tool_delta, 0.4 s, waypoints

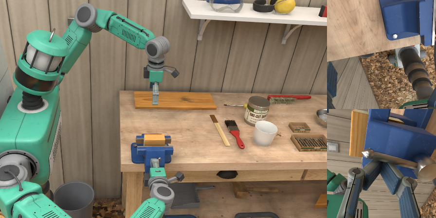R 43 862 983, -13 13 98, 2 99 -13, 0. L 24 711 1220, 0 100 0, 12 0 -99, 116. Base. Camera 964, 5 53 84, 100 -9 0

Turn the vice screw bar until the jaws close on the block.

R565558508500501500500 L502500501500500500500 B500500500
